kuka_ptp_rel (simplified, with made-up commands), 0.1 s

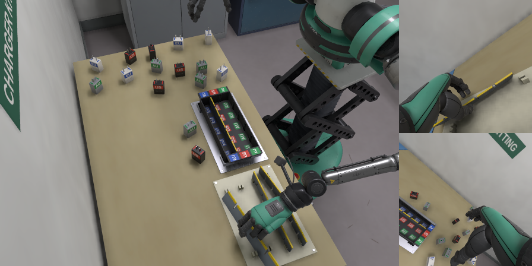R joints 116 52 -73 121 80 -97 67, 451 -128 1132, 0 0 -100, 100 0 0, 96, tips 15 -12 123, 21 106 124, 4 106 125, -13 107 122, -28 104 102. L joints 44 79 -53 96 36 -24 51, 591 444 839, 34 2 -94, -94 -7 -34, 22, tips 15 -29 125, 24 -65 125, 6 -66 126, -10 -40 66, -22 -39 60. Torso joints 221. Base. Camera 857 701 1751, -24 -54 -80, -92 40 0

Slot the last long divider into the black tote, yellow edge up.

L: GRIP(19.4)
L: SET_thumb({thumb_x 0.5, thumb_y -3.8, thumb_z 0.7})
L: SET_index({index_x 0.0, index_y 2.0, index_z 0.0})
L: SET_middle({middle_x 0.0, middle_y 3.0, middle_z 0.0})
